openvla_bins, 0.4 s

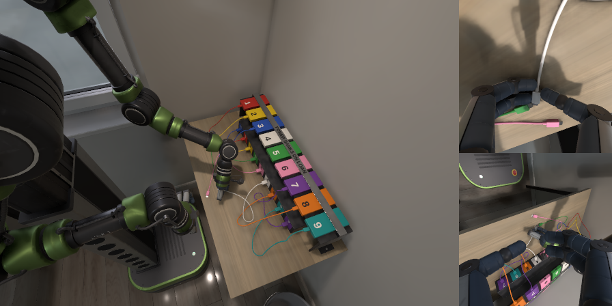R -128 183 737, 4 0 100, -27 -96 1, 25, tips 0 -22 129, 12 20 130, -12 21 131. L -26 171 993, -1 58 81, -28 78 -56, 7, tips 0 15 128, 12 -7 130, -12 -12 130. Base. Camera 910, 1 -58 -82

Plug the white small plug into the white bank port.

128 128 128 128 128 128 52 128 128 128 128 128 128 128 128 128 128 128 128 128 128 128 13 128 128 128 128 130 128 128 129 128 128 128 128
